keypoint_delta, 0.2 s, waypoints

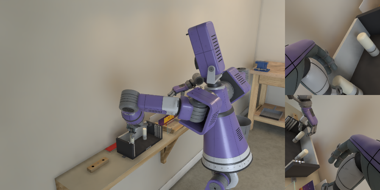R 202 678 1642, -35 93 14, -92 -31 -24, 44, tips 15 17 124, 24 76 125, 6 76 125, -10 40 66. L -92 830 1462, -19 97 17, 21 21 -95, 34, tips 15 -22 125, 23 -72 125, 6 -71 125, -10 -40 66. Base. Camera 941, -1 36 93, 100 3 0

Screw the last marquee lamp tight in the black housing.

R500499500504502501496499499t500500500i500500500m500500500r500500500 L500501499520502510479498490t500500500i500500500m500501500r500500500 B500500500
